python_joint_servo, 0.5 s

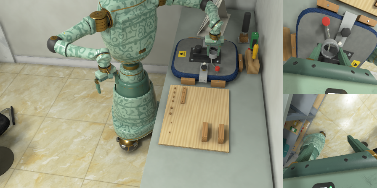R joints 94 87 -91 123 121 -105 69, 358 -406 202, -1 0 -100, 0 -100 0, 110. L joints 75 52 -71 96 114 -114 33, 502 303 163, 1 0 -100, -72 -69 -1, 52. Torso joints 333. Base. Camera 1618 -1075 1367, -61 43 -66, 62 78 -6
right.servo_j([1.636, 1.519, -1.587, 2.144, 2.109, -1.832, 1.200])
right.gripper.move(0.110)
left.servo_j([1.314, 0.913, -1.234, 1.682, 1.991, -1.981, 0.569])
left.gripper.move(0.052)
torso.move(0.333)
base.move(0.000, 0.000, 0.000)

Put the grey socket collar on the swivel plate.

right.servo_j([1.635, 1.518, -1.588, 2.138, 2.109, -1.829, 1.194])
left.servo_j([1.316, 0.909, -1.235, 1.678, 1.992, -1.984, 0.572])
left.gripper.move(0.046)
base.move(-0.020, 0.026, -0.001)
